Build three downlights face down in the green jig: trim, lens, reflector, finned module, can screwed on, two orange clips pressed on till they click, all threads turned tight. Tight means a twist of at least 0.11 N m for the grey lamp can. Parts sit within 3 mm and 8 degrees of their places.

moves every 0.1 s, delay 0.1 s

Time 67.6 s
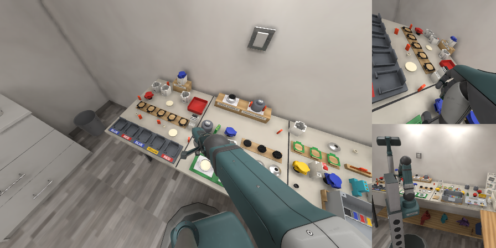C556 R510631312491600499489500599036t515512612i515582613m506544574e540533211 E576555

R461501540501490497500
R461501540502490497500
R462504539502491497500
R465513535502491497500
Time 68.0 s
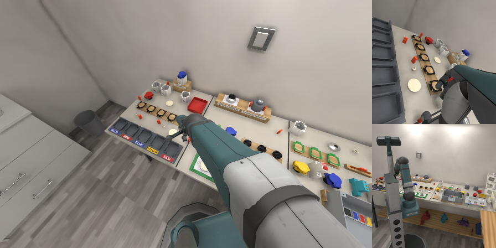C556 R493631330497600498472501596036t515512612i515582613m506544574e531540232 E576555

R471523530502493498500
R481528519501496499500
R491525509501498500500
R497515501
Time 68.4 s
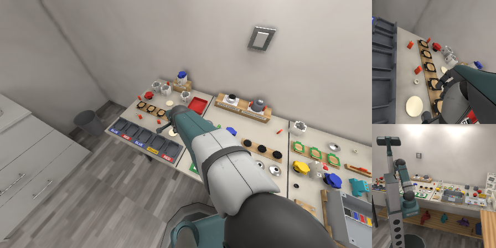C556 R484639340500600499465501593036t515512612i515582613m506544574e526547241 E576555

R499506499
hold
hold
R502513501
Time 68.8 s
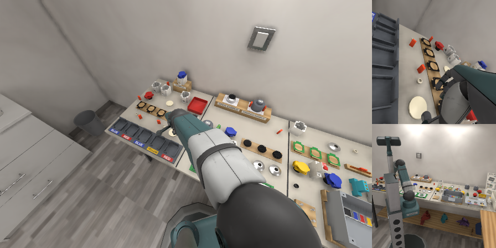C556 R483643341500600500464500593036t515512612i515582613m506544574e525548243 E576555

R503526502
R503532501
R502529501500500500500
R501525500
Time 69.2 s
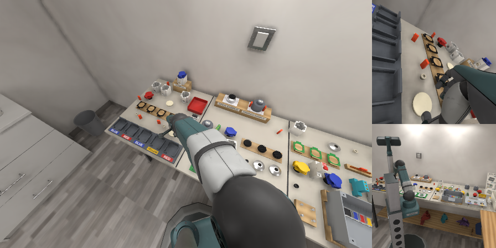C556 R483651341500600500464500593036t515512612i515582613m506544574e524551246 E576555

R501521500
R500516499
R500511499
Rt501505495i501495495
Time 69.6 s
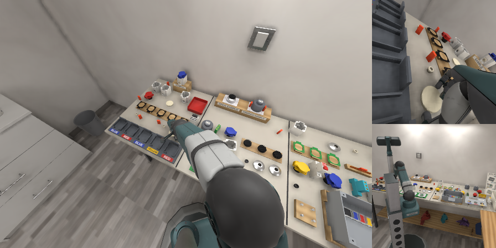C556 R484659342500600500464500593036t515512612i515582613m506544574e523554250 E576555

R500508500
Ri501495496
Rt500499502i500499501
Rt500500503i500497502m500500498
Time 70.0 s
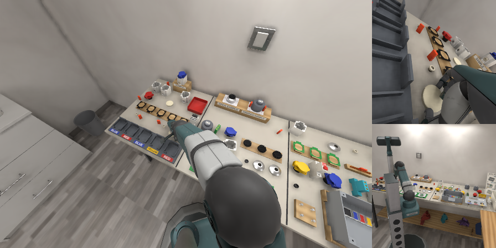C556 R484661342500600500464500593030t515516607i516579608m506544574e522555250 E576555

Rm500500497
Rt500502500i500496498m500500497
Rm500500497
hold
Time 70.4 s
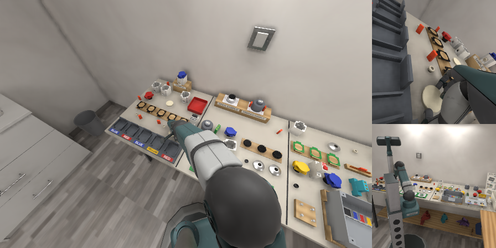C556 R484660342500600500464500593030t515516608i516578609m506544571e522555250 E576555

Rm500500497
hold
R500501500m500500497
R500489500
R500474499
